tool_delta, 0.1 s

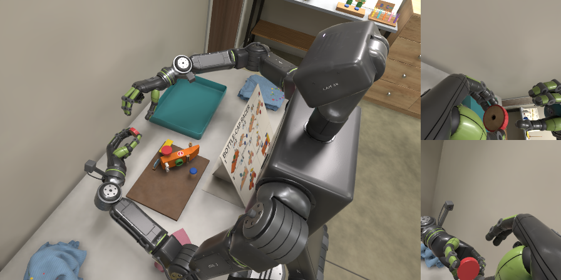R -166 647 602, -28 71 -64, -76 -57 -30, 56, tips 15 12 124, 24 82 126, 6 82 125, -10 41 66, -21 40 59. L -181 701 556, 58 -18 80, 71 -37 -60, 35, tips 15 -21 124, 24 -71 125, 6 -71 125, -10 -42 56, -22 -42 51. Base. Camera 963, 8 78 62, 99 -11 0

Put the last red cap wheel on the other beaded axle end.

R500500500t500500500i500500500m500500500r500500499l499500499 L507500505497519497485t501484496i499509498m500509497r500500500l501501501 B500500500
